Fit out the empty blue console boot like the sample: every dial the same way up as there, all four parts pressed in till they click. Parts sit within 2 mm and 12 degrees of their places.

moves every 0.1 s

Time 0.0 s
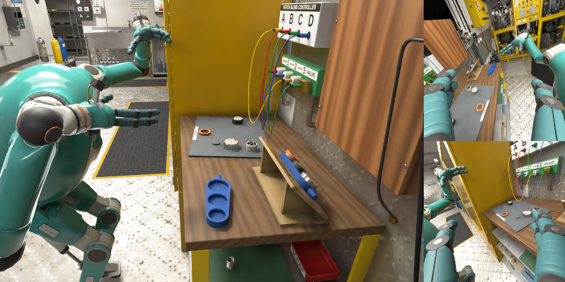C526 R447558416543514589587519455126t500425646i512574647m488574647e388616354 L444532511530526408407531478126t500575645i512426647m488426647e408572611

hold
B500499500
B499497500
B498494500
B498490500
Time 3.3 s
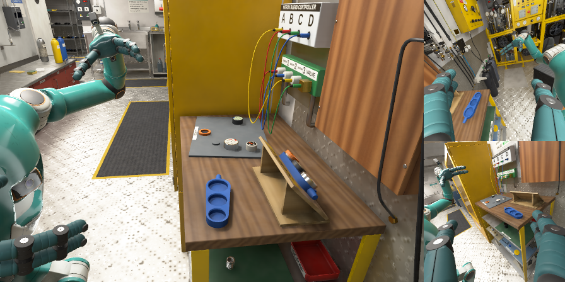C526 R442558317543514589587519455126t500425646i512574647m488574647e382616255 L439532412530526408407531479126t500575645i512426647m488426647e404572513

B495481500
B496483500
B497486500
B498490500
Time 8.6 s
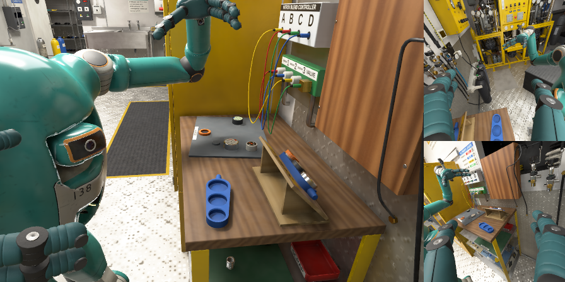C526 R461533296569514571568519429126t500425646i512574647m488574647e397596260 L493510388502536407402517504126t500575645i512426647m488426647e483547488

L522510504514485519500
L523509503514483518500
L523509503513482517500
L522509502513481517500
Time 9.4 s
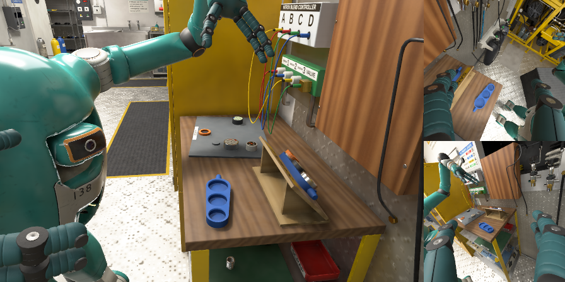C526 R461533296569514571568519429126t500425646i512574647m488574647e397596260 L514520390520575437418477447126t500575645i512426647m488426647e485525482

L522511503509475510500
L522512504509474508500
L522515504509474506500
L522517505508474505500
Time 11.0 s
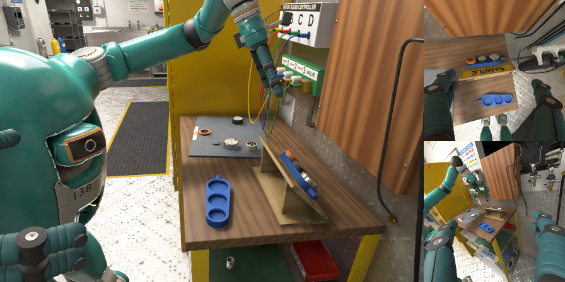C526 R461533296569513571568519429126t500425646i512574647m488574647e397596260 L534541400541590487489490401126t500575645i512426647m488426647e489519472

L501530525504494499500
L498533534505495498500
L494534539505498498500
L490533541505500499500
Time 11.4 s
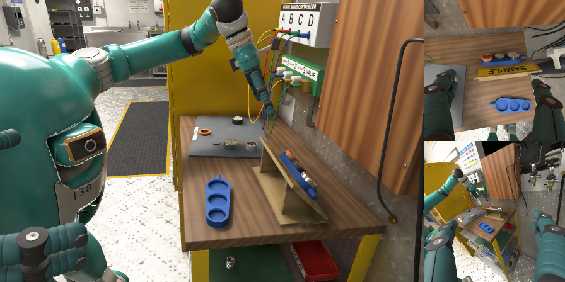C526 R461533296569513571568519429126t500425646i512574647m488574647e397596260 L533556415545589495494497400126t500575645i512426647m488426647e484525484

L488531543506501499500
L486530544506503500500
L485530543505503500500
L485530543505503500500
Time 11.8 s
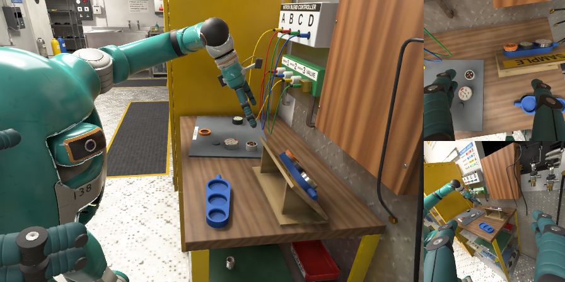C526 R461533296569513571568519429126t500425646i512574647m488574647e397596260 L527569435545589500491505401126t500575645i512426647m488426647e471529500

L484529543506504500500
L484529543506504500500
L484528540505503500500
L486527536505502500500
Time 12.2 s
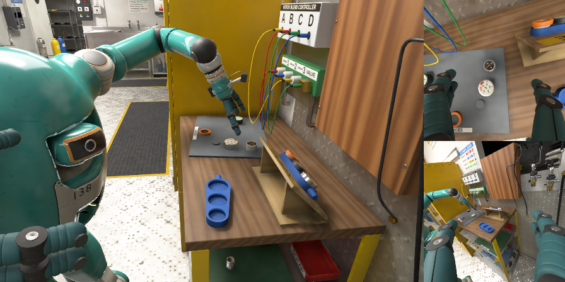C526 R461533296569513571568519429126t500425646i512574647m488574647e397596260 L520582454546589505485514402126t500575645i512426647m488426647e454527512

L489522528504502500500
L493516519503501500500
L496509509
hold
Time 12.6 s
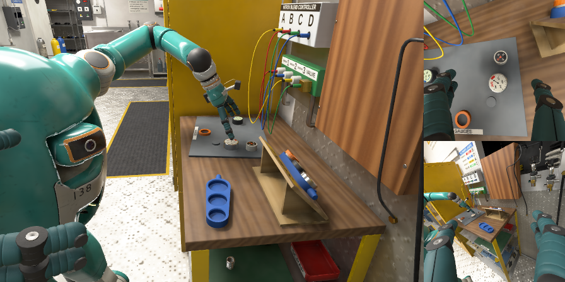C526 R461533296569513571568519429126t500425646i512574647m488574647e397596260 L518588460546588508484517403126t500575645i512426647m488426647e446524515

hold
L500499500
hold
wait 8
L500506501498500509500t500496500i500504500m500504500
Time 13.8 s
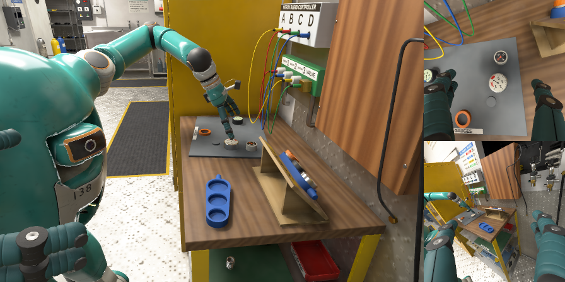C526 R461533296569513571568519429126t500425646i512574647m488574647e397596260 L517588461545589508484516403126t500575645i512426647m488426647e446524515

L500512502496500518500t500488500i500512500m500512500
L501515501496500522500t500488500i500512500m500512500
L501515501496500523500t500490500i500511500m500511500e525512491
L501515500496501520500t500493500i500511500m500511500
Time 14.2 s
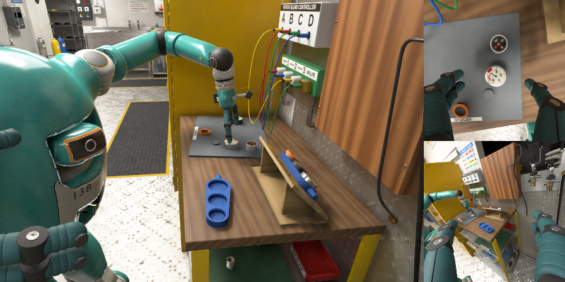C526 R461533296569514571568519429126t500425646i512574647m488574647e397596260 L517595461513599502480505402105t500562646i512440647m488440647e455529512

L501515500497501515500t500494500i500511500m500511500
L500516500498500509500t500494500i500511500m500511500
L501515500499499505500t500494500i500511499m500511499
L500515500t500493500i500511495m500511495
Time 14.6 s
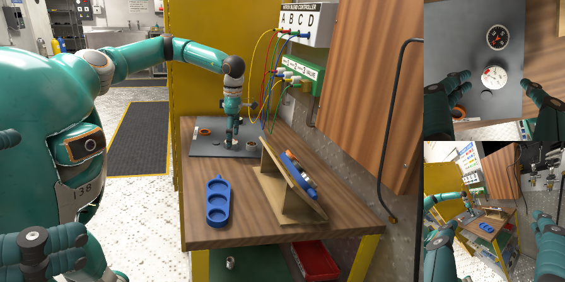C526 R461533296569514571568519429126t500425646i512574647m488574647e397596260 L517602461500600500480500402084t500554646i512454646m488454646e460534509

L500516500t500492500i500512490m500512490
L500514500t500491499i500506493m500506493
L500511500t500491495i500504493m500504493
L500507500t500491492i500502496m500502496
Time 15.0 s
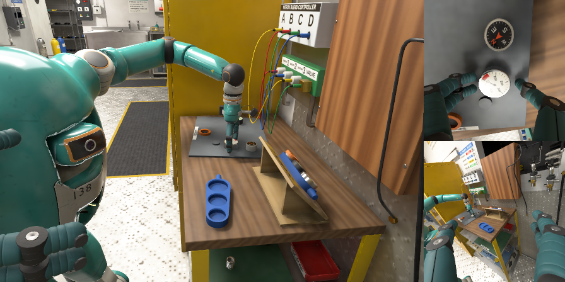C526 R461533296569514571568519429126t500425646i512574647m488574647e397596260 L517607461500600500480500402063t500543643i512464637m488464637e461536509

Lt500492490
hold
Lt500497497
Lt500497503i500504499m500504499
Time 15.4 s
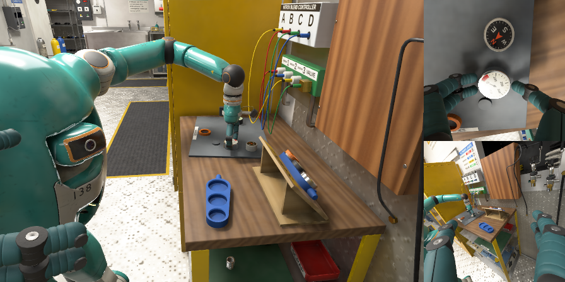C526 R461533296569513571568519429126t500425646i512574647m488574647e397596260 L517608461500600500480500402055t500537635i512465635m488465635e461536509

L501498500t500499500i500507495m500507495
L501497500t500490494i500510496m500510496
L501498500t500490492i500508497m500508497
Lt500497498i500499500m500501500
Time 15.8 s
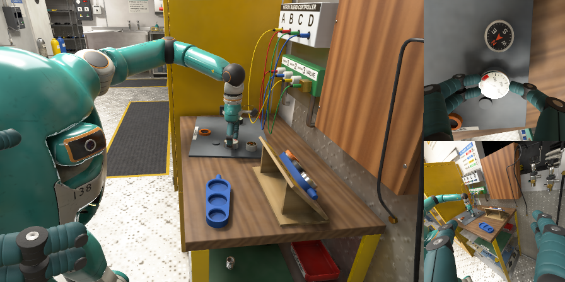C526 R461533296569513571568519429126t500425646i512574647m488574647e397596260 L517607461500600500480500402043t500531632i512472632m488471632e461536509

Lt500491497i500506498m500506498
Lt500483494i500512495m500513495
Lt500482494i500513495m500514495
Lt500482492i500517492m500517492
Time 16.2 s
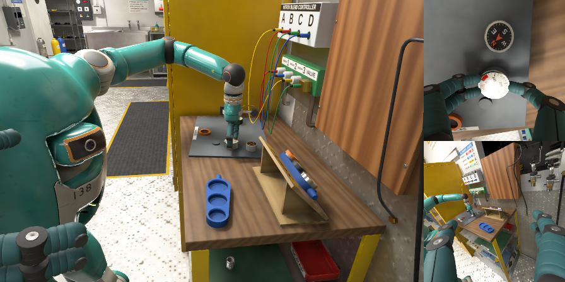C526 R461533296569513571568519429126t500425646i512574647m488574647e397596260 L517607461500600500480500402042t500530633i512471631m488471632e461536509

L500499500t500482489
L500496500
L500490499m500517492
L498483493500499500500
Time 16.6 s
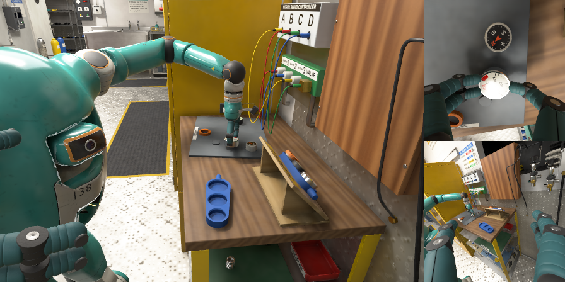C526 R461533296569513571568519429126t500425646i512574647m488574647e397596260 L517604460500600500480500402042t500531631i512472631m488472631e461535509

L495477485500496500500
L491475471500487500500
L488479459500477501500
L488486453499470501500
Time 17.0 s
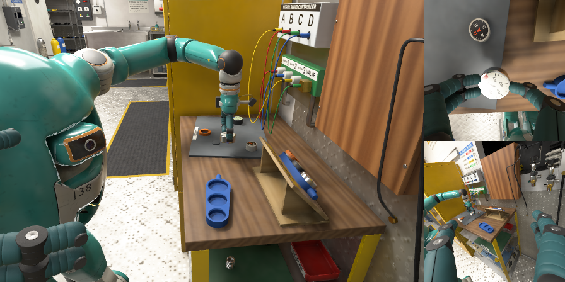C526 R461533296569513571568519429126t500425646i512574647m488574647e397596260 L513595449500600500499500400042t500531631i512472631m488472631e465534506

L489492450499467500500
L489496450500466500500e529504476
L490499450500465500500
L491503450499464500500
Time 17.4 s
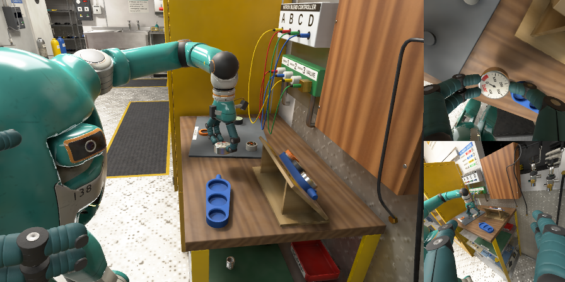C526 R461533296569514571568519429126t500425646i512574647m488574647e397596260 L508593424501600500554500416042t500531631i512472631m488472631e477537495

L493506450499463501500
L494510451499464501500t500482491i500517491m500517491
L495513455499467500500
L496516467499475500500
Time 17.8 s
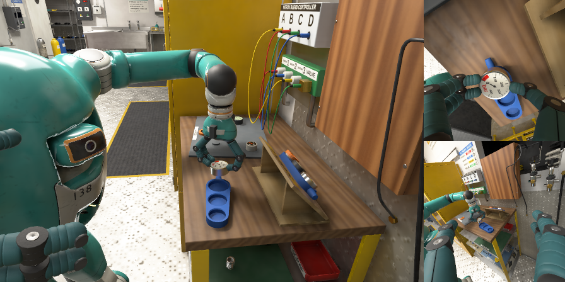C526 R461533296569514571568519429126t500425646i512574647m488574647e397596260 L504598404500600500588500453042t500532631i512472630m488472630e489542479

L499516480499484500500
L500510491
L500503497500498500500
hold
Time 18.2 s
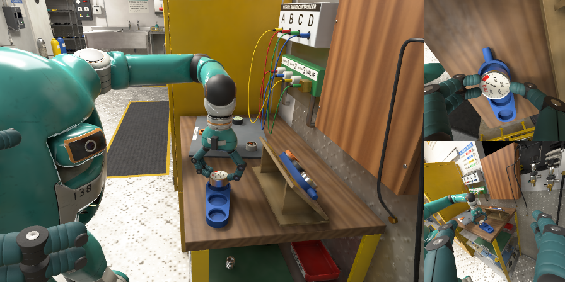C526 R461533296569514571568519429126t500425646i512574647m488574647e397596260 L504602400500600500593500463042t500532631i512472630m488472630e491545474

hold
hold
L499502501
L499504502
L499504502
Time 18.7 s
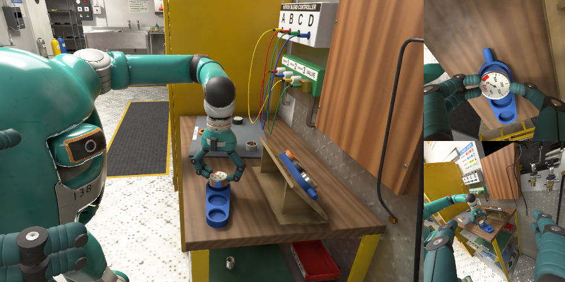C526 R461533296569513571568519429126t500425646i512574647m488574647e397596260 L504603401500600500593500463042t500532631i512473630m488472630e491546474

L500504501
L500504500
L500504500t500481492
L500504500
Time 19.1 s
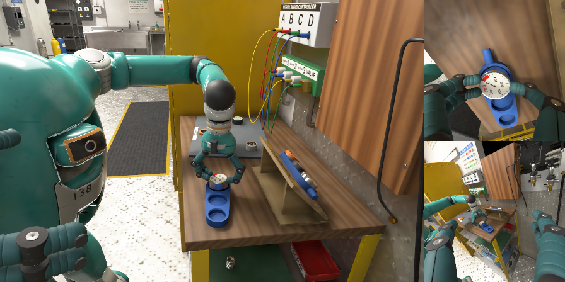C526 R461533296569513571568519429126t500425646i512574647m488574647e397596260 L504605401500600500593500463042t500532631i512473630m488472630e491547475

L500505500
L500506500
L500506500
L500505500
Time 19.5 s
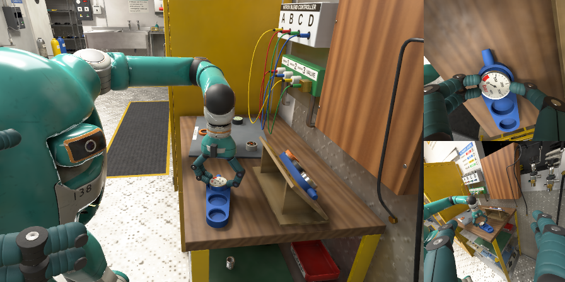C526 R461533296569513571568519429126t500425646i512574647m488574647e397596260 L504608401500600500593500462042t500532632i512473630m488473630e491548475

L500505500
L500507500
L500509501
L500511501
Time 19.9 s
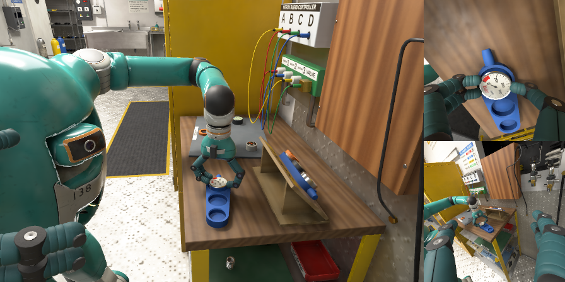C526 R461533296569513571568519429126t500425646i512574647m488574647e397596260 L504608401500600500593500462043t500533631i512473628m488473628e491548474

L501513501
R501500500 L501514501t500479489i500514497m500514497
hold
hold
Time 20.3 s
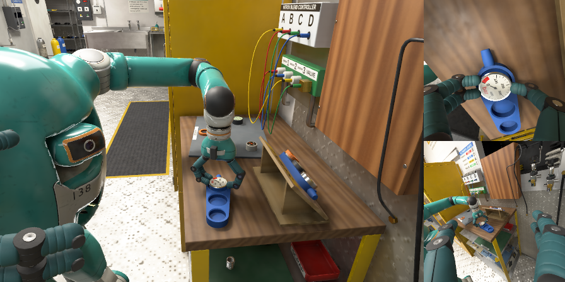C526 R461533296569514571568519429126t500425646i512574647m488574647e397596260 L504609401500600500593500462043t500532629i512472628m488472628e491549474

L500512501
hold
Lt500485494i500512497m500512497
L499506501t500495499i500504500m500504500
L499501501t500501500i500499500m500500501
L500499501t500502500i500498501m500498501
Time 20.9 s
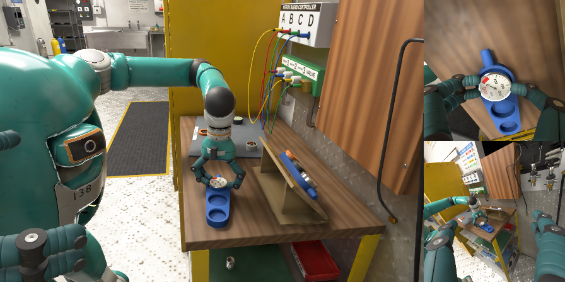C526 R461533296569514571568519429126t500425646i512574647m488574647e397596260 L504609401500600500593500462044t500533629i512472628m488472629e491549474

L500496501t500503502i500496503m500496503
L501486506499500497500i500496504m500496504e496488507
L502477513498500493500t500502502m500497503e491481517
L504473527495500484500t500501502i500498502
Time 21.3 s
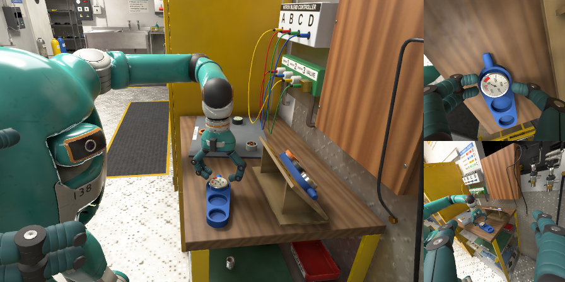C526 R461533296569513571568519429126t500425646i512574647m488574647e397596260 L505603404505600498592494462051t500536631i512468632m488467632e489544478

L505474540493499475500m500499501
L505476548495496475500t500499501i500499501m500499501
L506481552498492480500i500499501m500499501
L508486553499487489500i500499501
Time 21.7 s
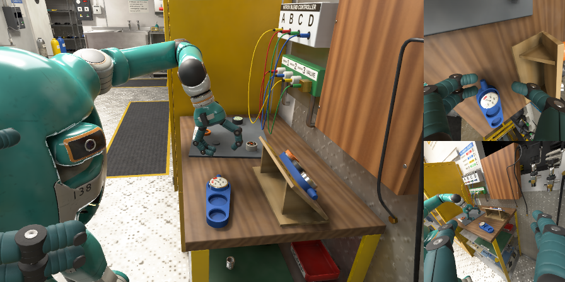C526 R461533296569513571568519429126t500425646i512574647m488574647e397596260 L509593423539592492587460470053t500536633i512466633m488466634e471536501

L509489554498483496500
L509492555496479499500
L508494556495477499500
L507496556495475498500
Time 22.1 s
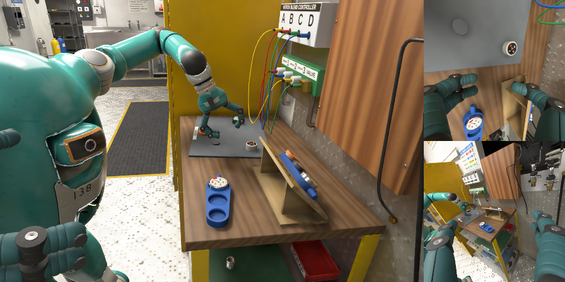C526 R461533296569513571568519429126t500425646i512574647m488574647e397596260 L513589448544590500590456499053t500535633i512466634m488466634e452526513

L508498555494474497500
L508501555493474497500
L508502556492474497500
L509504556492474496500
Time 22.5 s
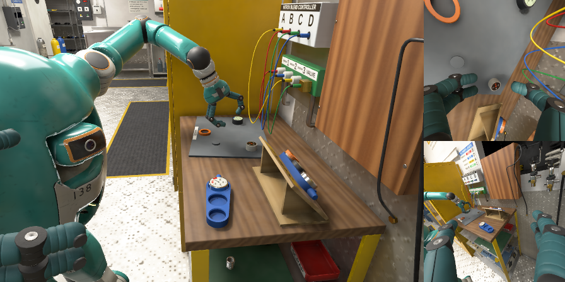C526 R461533296569513571568519429126t500425646i512574647m488574647e397596260 L517588472546588508580455539053t500535633i512466634m488466634e437518516

L509506555492474495500
L510509554492475495500
L510511555492477498500
L511514554490481507500
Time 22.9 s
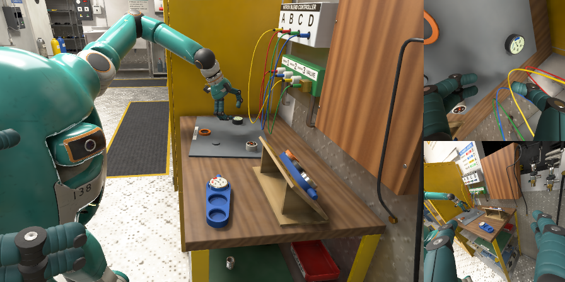C526 R461533296569513571568519429126t500425646i512574647m488574647e397596260 L522592497546588515556458571053t500535633i512466634m488466634e431515516

L513516550487486516500
L512517539486493520500
L509517527487499521500e537528497
L506515516490501517500e535523494
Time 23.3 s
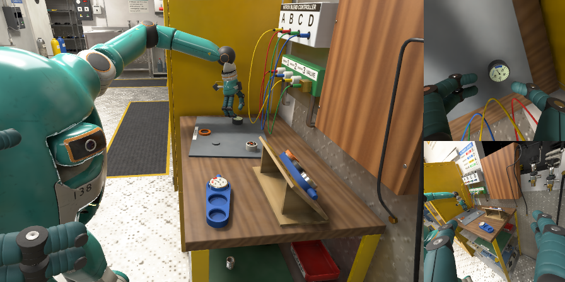C526 R461533296569514571568519429126t500425646i512574647m488574647e397596260 L527600514518598501554489583053t500535633i512466634m488466634e444525516

L504513508493500510500
L501509505497500505500
hold
hold
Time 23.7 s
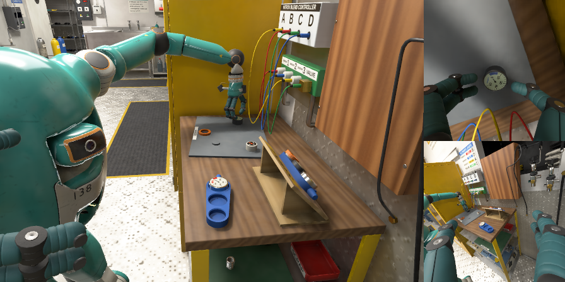C526 R461533296569513571568519429126t500425646i512574647m488574647e397596260 L528603516507600495555500583053t500535633i512466634m488466634e450530514

hold
L502504500t500498498i500501499m500500499
L503508500t500496498i500503499m500503499
L502509500t500498498i500502497m500502497
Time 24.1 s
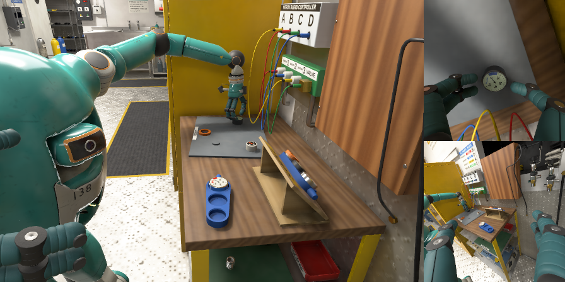C526 R461533296569513571568519429126t500425646i512574647m488574647e397596260 L528605516508600495555500583050t500534631i512467633m488466633e451530514

L500507500t500497500i500503500m500503500
L500504500t500494499i500505499m500505499
L500502500t500501501i500501500m500501500
Lt500499500i500502498m500502498
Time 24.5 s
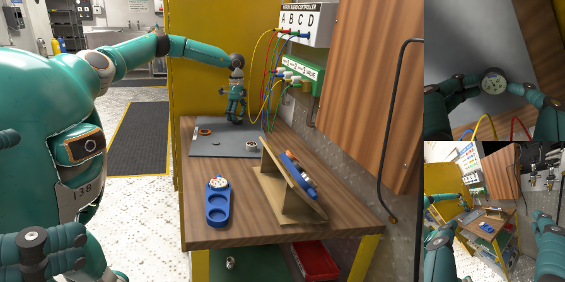C526 R461533296569513571568519429126t500425646i512574647m488574647e397596260 L528607516508600495555500583042t500529630i512471632m488471632e451531514

Lt500504500i500497499m500497499
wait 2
L500499500t500497499i500505500m500505500
Lt500489499i500511500m500511500
Lt500496498i500504499m500504499
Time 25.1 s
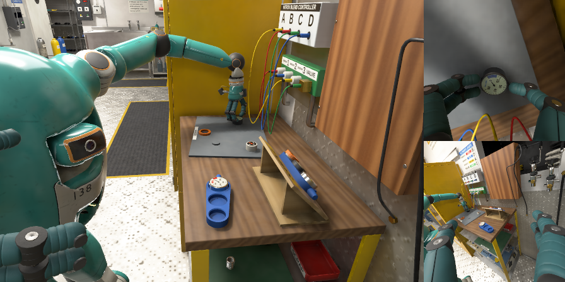C526 R461533296569513571568519429126t500425646i512574647m488574647e397596260 L528607516508600495555500583040t500529630i512472631m488472631e451531514

Lt500497500i500503500m500502500
Lt500498498i500504498m500503498
hold
hold
Lt500496499m500504499
